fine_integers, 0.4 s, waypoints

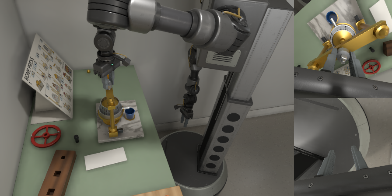R 83 -173 397, 3 24 -97, 47 -86 -19, 40. L 480 243 996, 0 0 -100, 37 93 0, 29. Base. Camera 219 936 1572, 10 -74 -66, -98 -18 6
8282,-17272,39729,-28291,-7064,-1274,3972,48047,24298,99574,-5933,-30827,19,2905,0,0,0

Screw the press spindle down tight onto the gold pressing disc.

8271,-17261,39731,-28290,-7063,-1274,3972,48056,24300,99511,-18310,-25500,10,0,-2,-1,0
